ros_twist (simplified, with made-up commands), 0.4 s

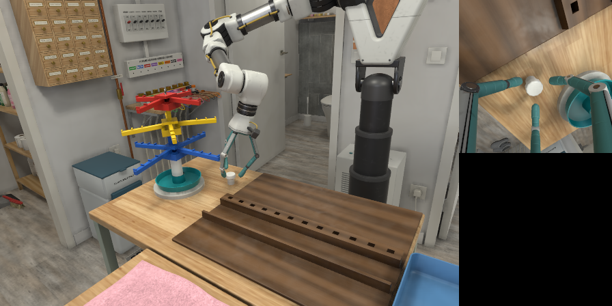R 421 -330 895, 17 -24 -96, 52 -80 30, 56, tips 0 -33 200, 30 17 199, -30 17 199. Base. Camera 1140 268 1339, -71 -59 -38, -61 79 -7

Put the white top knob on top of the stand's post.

twist: {linear: {x: 0.000, y: 0.001, z: -0.009}, angular: {x: 0.00, y: 0.00, z: 0.00}}
gripper: {position: 0.041}
thumb: {thumb_x: 0.000, thumb_y: 0.015, thumb_z: 0.000}
index: {index_x: -0.011, index_y: -0.006, index_z: 0.000}
middle: {middle_x: 0.011, middle_y: -0.006, middle_z: 0.000}
cmd_vel: {linear: {x: 0.000, y: 0.000}, angular: {z: 0.000}}
